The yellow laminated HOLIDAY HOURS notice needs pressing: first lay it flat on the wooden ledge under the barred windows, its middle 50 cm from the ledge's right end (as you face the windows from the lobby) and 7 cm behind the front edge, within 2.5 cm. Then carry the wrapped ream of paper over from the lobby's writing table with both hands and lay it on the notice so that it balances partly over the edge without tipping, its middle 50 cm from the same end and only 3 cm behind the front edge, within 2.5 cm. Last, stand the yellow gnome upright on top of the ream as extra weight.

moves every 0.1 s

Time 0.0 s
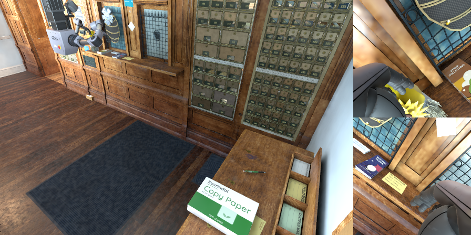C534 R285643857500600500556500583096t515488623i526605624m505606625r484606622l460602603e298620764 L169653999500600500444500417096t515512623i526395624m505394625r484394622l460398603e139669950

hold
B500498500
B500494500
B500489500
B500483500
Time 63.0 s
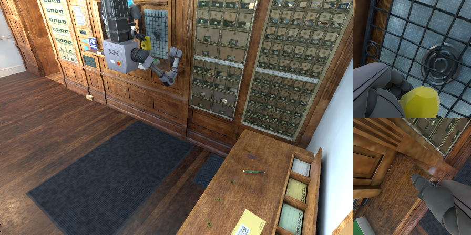C534 R477667790436522574553582523026t555604574i530640601m505650606r480645598l456622585e483695695 L405641892582558502502500400041t515476624i524419626m505421625r487424621l466424609e348676814

L500501500t500486497m500511498r500501500
Lt500494499i500501500m500505499
Lt500501500i500499500m500500501r500499500
Lm500499500l500499500
Li500499500r500498500
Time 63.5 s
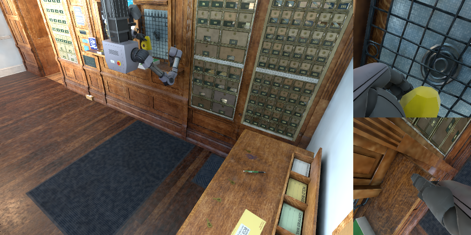C534 R477667790436522574553581523026t555604574i530640601m505650606r480645598l456622585e483695695 L405641892582557502502500400044t516478624i524419626m505420626r487423621l466424609e348676814

Lt499500500i500499500m500499500l500498500
Lt499501500i500498500m500498500r500497500l499497500
Lt499507500i501495500m500495500r500494500l499494500
Lt499515500i501492500m500490500r499492500l498491500
Lt499518500i501490500m500490500r499490500
Lt500517500i501489500m500490500r499490500l499494499
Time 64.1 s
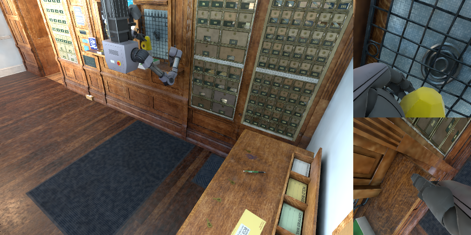C534 R477667790436522574553582523026t555604574i530640601m505650606r480645598l456622585e483695695 L405642892582558502502500400069t515493624i525409626m505409625r486413622l464413609e348676814

Lt500516499i501489500m500491500r499489500l499494498
Lt500512499m500491500r499491500l498493498
Lt500503500m500495500
Lt500498501m500499500l499496499
L496498500i500501500m500502500l499497499
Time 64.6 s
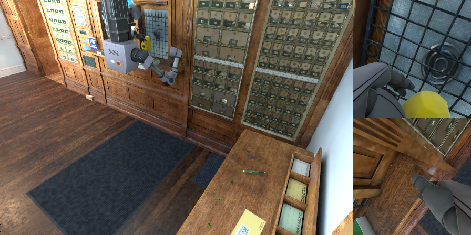C534 R477667790436522574553582523026t555604574i530640601m505650606r480645598l456622585e483695695 L405642892582558502502500400095t515508624i526398626m505399625r485401622l462405607e348676814

L491494499t500498500i500502500
L484489499i500502500
L478484500
L471480497i500501500
L466476492
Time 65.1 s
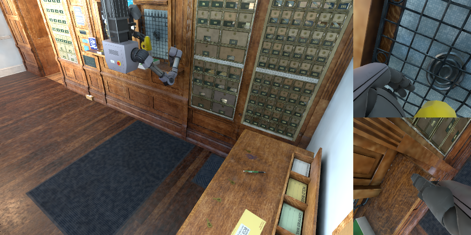C534 R477667790436522574553582523026t555604574i530640601m505650606r480645598l456622585e483695695 L398636892582557502502500400090t515506624i525401626m505400625r485401622l461403606e339672816

L465476485
L468477479
L470479476
L474482477
L479486480
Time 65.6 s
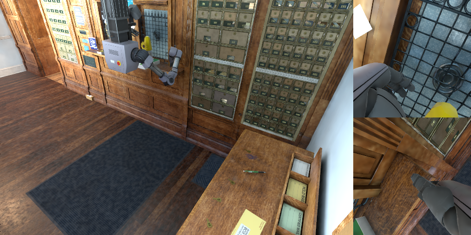C534 R477667790436522574553582523026t555604574i530640601m505650606r480645598l456622585e483695695 L380624881582558502503500400090t515506624i525401626m505400625r485401622l461403606e316667817

L485489485
L491494491
hold
hold
hold
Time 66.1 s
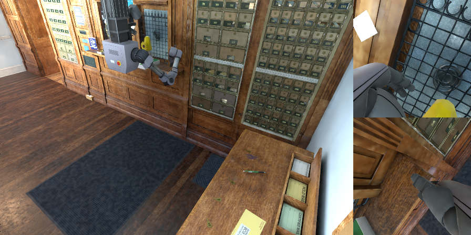C534 R477667790436522574553582523026t555604574i530640601m505650606r480645598l456622585e483695695 L375621876582558502502500400090t515506624i525401626m505400625r485401622l461403606e307664816

hold
L500499500
hold
hold
hold
hold
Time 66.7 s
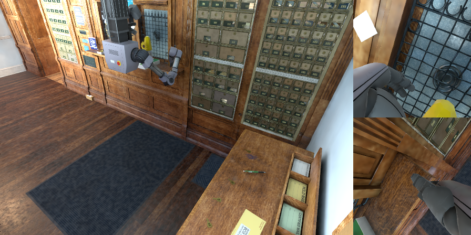C534 R477667790436522574553582523026t555604574i530640601m505650606r480645598l456622585e483695695 L375620877582558502502500400090t515506624i525401626m505400625r485401622l461403606e307664816

hold
hold
hold
hold
hold
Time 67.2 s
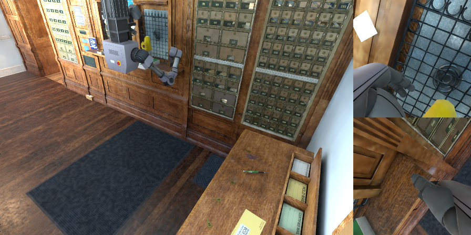C534 R477667790436522574553582523026t555604574i530640601m505650606r480645598l456622585e483695695 L375620877582557502502500400090t515506624i525401626m505400625r485401622l461403606e307664816

done
